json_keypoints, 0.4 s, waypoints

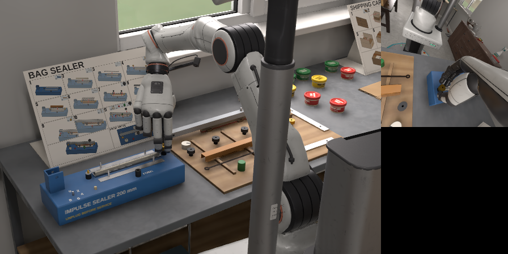R 561 92 101, 0 0 -100, -89 45 0, 26, tips 21 43 177, 34 90 178, 9 90 178, -14 57 92, -31 56 83. Base. Camera -729 631 887, 80 -39 -47, -43 -90 1
{"arm": {"points": [561.3, 91.0, 221.4, 581.4, 81.1, 101.3, 540.5, 101.9, 101.5], "thumb": [20.8, 42.6, 177.0], "index": [33.7, 89.9, 178.4], "middle": [9.1, 89.7, 178.0], "ring": [-13.8, 56.9, 91.5], "little": [-30.8, 55.8, 83.0]}, "base": [0.0, 0.0, 0.000]}

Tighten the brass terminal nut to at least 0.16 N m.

{"arm": {"points": [560.7, 92.6, 222.1, 583.5, 96.8, 102.1, 537.8, 89.4, 102.1], "thumb": [21.0, 42.2, 177.0], "index": [33.7, 89.9, 178.5], "middle": [9.1, 90.0, 178.0], "ring": [-13.8, 56.8, 93.7], "little": [-30.1, 55.8, 84.2]}, "base": [0.1, 0.0, 0.000]}
